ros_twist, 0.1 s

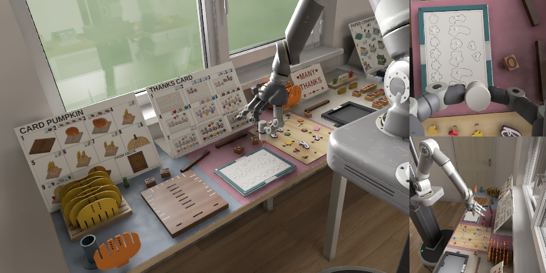R 526 65 123, 2 39 -92, 100 -4 0, 25, tips 0 -27 157, 30 109 170, 0 22 160, -30 109 170. Base. Camera -277 681 701, 78 -37 -51, -48 -87 -10

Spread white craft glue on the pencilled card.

twist: {linear: {x: -0.022, y: 0.164, z: 0.112}, angular: {x: -0.01, y: -0.02, z: -0.30}}
gripper: {position: 0.011}
thumb: {thumb_x: 0.000, thumb_y: 0.000, thumb_z: 0.000}
index: {index_x: 0.000, index_y: 0.000, index_z: 0.000}
middle: {middle_x: 0.000, middle_y: 0.000, middle_z: 0.000}
ring: {ring_x: 0.000, ring_y: 0.000, ring_z: 0.000}
cmd_vel: {linear: {x: 0.000, y: 0.000}, angular: {z: 0.00}}
